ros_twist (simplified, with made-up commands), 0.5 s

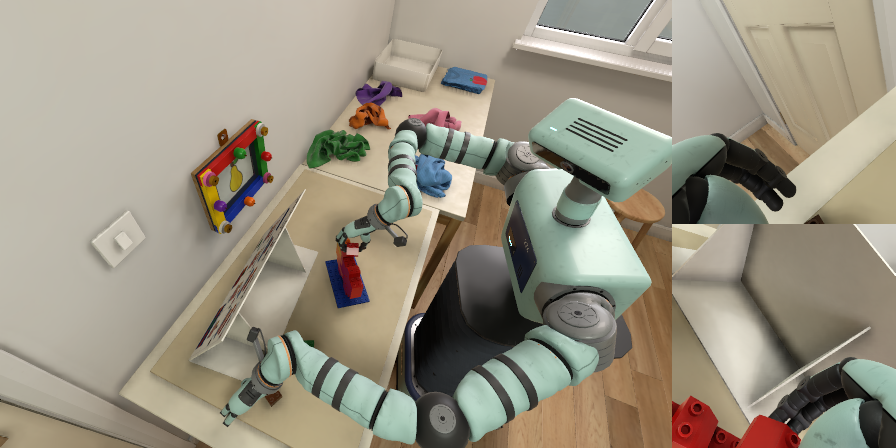R 522 6 166, 0 -1 -100, 100 10 0, 26, tips 13 20 104, 18 59 105, 4 59 105. L 727 381 62, 31 -14 -94, -41 -91 0, 41, tips 13 -12 104, 18 -66 105, 3 -66 105. Base. Camera 539 528 868, 4 -65 -76, -99 -14 6

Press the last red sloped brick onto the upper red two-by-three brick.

right_twist: {linear: {x: -0.039, y: 0.131, z: -0.020}, angular: {x: -0.01, y: 0.00, z: 0.52}}
right_gripper: {position: 0.012}
right_thumb: {thumb_x: 0.000, thumb_y: 0.000, thumb_z: 0.000}
right_index: {index_x: 0.000, index_y: 0.000, index_z: 0.000}
right_middle: {middle_x: 0.000, middle_y: 0.000, middle_z: 0.000}
left_twist: {linear: {x: 0.000, y: 0.000, z: 0.000}, angular: {x: 0.00, y: 0.00, z: 0.00}}
left_gripper: {position: 0.041}
left_thumb: {thumb_x: 0.000, thumb_y: 0.000, thumb_z: 0.000}
left_index: {index_x: 0.000, index_y: 0.000, index_z: 0.000}
left_middle: {middle_x: 0.000, middle_y: 0.000, middle_z: 0.000}
cmd_vel: {linear: {x: 0.000, y: 0.000}, angular: {z: 0.000}}
